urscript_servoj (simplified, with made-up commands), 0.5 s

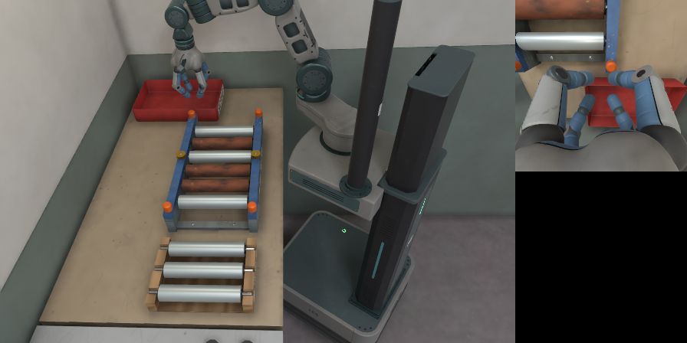R joints 21 -52 17 91 -1 73 43, 552 147 182, -1 0 -100, 98 -19 -1, 38, tips 0 -28 158, 28 0 157, 0 28 157, -28 0 157. Torso joints 586. Base. Camera -334 914 933, 45 -54 -71, -80 -60 -5
servoj([0.3605, -0.9023, 0.3013, 1.5808, -0.0128, 1.2669, 0.7458])
rq_move(195)
set_thumb([0.000, -0.028, 0.158])
set_index([0.028, 0.000, 0.157])
set_middle([0.000, 0.028, 0.157])
set_ring([-0.028, 0.000, 0.157])
set_torso([0.586])
set_base([0.000, 0.000, 0.0000])

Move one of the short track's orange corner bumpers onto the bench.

servoj([0.3350, -0.9024, 0.4385, 1.6330, -0.0069, 1.0715, 0.7655])
rq_move(194)
set_thumb([0.000, -0.029, 0.158])
set_middle([0.000, 0.029, 0.157])
set_ring([-0.029, 0.000, 0.157])
set_base([0.000, 0.000, 0.0001])
